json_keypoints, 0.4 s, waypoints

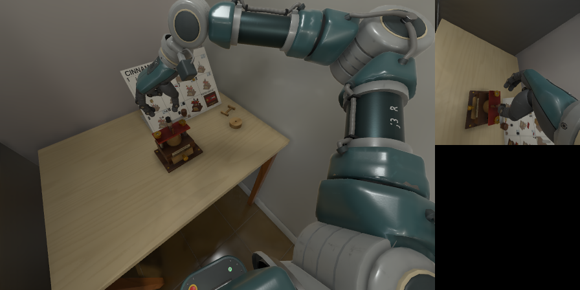R 511 -36 277, 15 -4 -99, 25 97 0, 45, tips 15 16 124, 24 77 125, 7 77 125, -10 40 66, -21 39 59. Base. Camera 124 -34 553, 59 -25 -77, -40 -92 0
{"arm": {"points": [492.8, -31.0, 395.0, 503.1, -67.9, 276.7, 519.4, -4.6, 276.5], "thumb": [14.6, 16.4, 124.1], "index": [23.6, 76.8, 125.3], "middle": [6.9, 76.8, 125.3], "ring": [-9.6, 40.4, 66.3], "little": [-21.2, 38.8, 59.5]}, "base": [0.0, 0.0, 0.000]}

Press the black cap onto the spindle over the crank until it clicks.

{"arm": {"points": [493.2, -31.0, 397.4, 505.4, -60.5, 279.0, 518.1, -11.6, 278.9], "thumb": [16.1, 29.8, 122.1], "index": [23.1, 70.5, 124.3], "middle": [5.7, 70.0, 123.8], "ring": [-9.6, 40.4, 64.3], "little": [-20.9, 38.8, 58.9]}, "base": [0.0, 0.1, 0.000]}
